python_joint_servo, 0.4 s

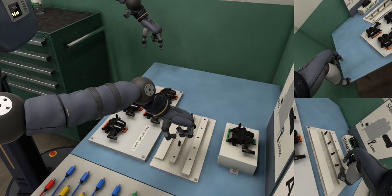R joints 49 43 -67 84 32 -50 34, 632 -260 44, 7 -16 -98, 97 22 4, 8, tips 18 31 106, 18 63 108, 6 43 74, -10 40 66, -21 39 60. L joints 86 63 -110 98 70 -31 22, 567 297 122, 1 0 -100, -91 42 -1, 45, tips 15 -6 124, 15 -87 125, 6 -44 74, -10 -40 66, -22 -39 60. Torso joints 769. Base. Camera 533 -740 552, 0 81 -59, 100 -1 -2
right.servo_j([0.848, 0.750, -1.161, 1.466, 0.554, -0.880, 0.597])
right.gripper.move(0.008)
right.move_thumb(0.018, 0.031, 0.106)
right.move_index(0.018, 0.063, 0.108)
right.move_middle(0.006, 0.043, 0.074)
right.move_ring(-0.010, 0.040, 0.066)
right.move_little(-0.021, 0.039, 0.060)
left.servo_j([1.497, 1.097, -1.914, 1.715, 1.221, -0.543, 0.384])
left.gripper.move(0.045)
left.move_thumb(0.015, -0.006, 0.124)
left.move_index(0.015, -0.087, 0.125)
left.move_middle(0.006, -0.044, 0.074)
left.move_ring(-0.010, -0.040, 0.066)
left.move_little(-0.022, -0.039, 0.060)
torso.move(0.769)
base.move(0.000, 0.000, 0.000)

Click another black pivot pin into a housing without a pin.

right.servo_j([0.845, 0.746, -1.161, 1.458, 0.546, -0.871, 0.597])
right.move_thumb(0.017, 0.030, 0.105)
left.servo_j([1.497, 1.097, -1.914, 1.714, 1.223, -0.543, 0.383])
left.move_index(0.015, -0.087, 0.126)
left.move_ring(-0.010, -0.041, 0.065)
left.move_little(-0.021, -0.039, 0.060)
